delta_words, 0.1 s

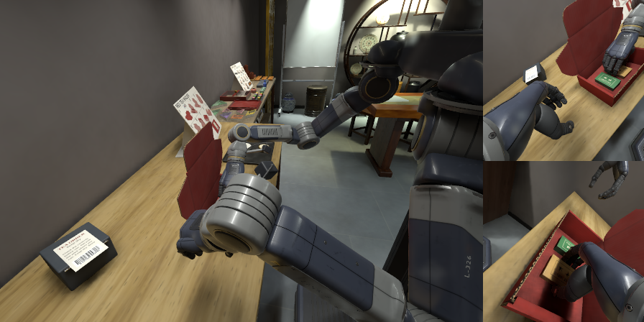R -32 498 588, -2 100 -7, -20 -7 -98, 50, tips 15 14 124, 21 80 125, 4 79 126, -13 79 121, -28 76 109. L -63 365 299, 13 97 22, 84 0 -54, 38, tips 15 -20 124, 21 -73 125, 4 -74 126, -13 -74 122, -27 -76 109. Base. Camera 1317, -2 49 87, 100 4 0

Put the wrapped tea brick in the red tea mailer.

R down 1 tipaway 0 close 15t499509499i500495499m501497499r500498501l500500500 L right 0t500500500i500500500m500500499r500501500l500500500
